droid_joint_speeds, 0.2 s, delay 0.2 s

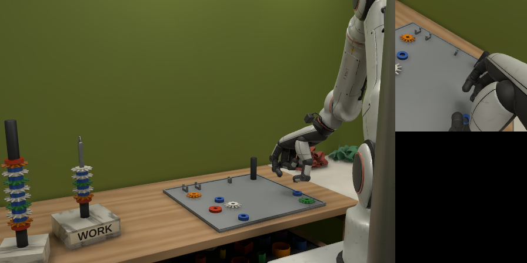R joints 35 19 115 47 44 -95, 573 -181 63, -2 21 -98, 99 12 0, 30, tips 23 31 156, 23 102 158, 9 62 105, -14 57 94, -30 56 85. Torso joints 460. Base. Camera -384 588 448, 89 -42 -19, -43 -90 -1

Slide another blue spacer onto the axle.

[0.07, 0.21, -0.08, 0.13, -0.03, -0.22, 0.78, 0.000, 0.000, 0.000, 0.000, 0.000, 0.000, 0.000, 0.000, 0.000, 0.000, 0.000, 0.000, 0.000, 0.000, 0.000, 0.000, 0.000, 0.000, 0.00]
